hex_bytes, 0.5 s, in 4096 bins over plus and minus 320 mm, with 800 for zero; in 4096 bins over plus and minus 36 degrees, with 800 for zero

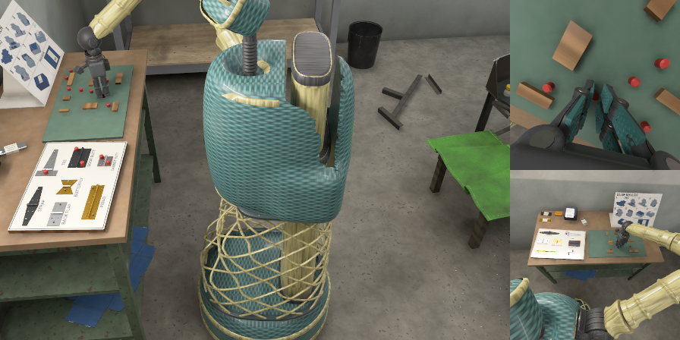R -613 1171 1774, 1 100 0, -37 0 93, 14. Base. Camera 1208, 0 67 74, 100 0 0

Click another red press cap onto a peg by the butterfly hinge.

7FF8018117F88197FFEAD800800800
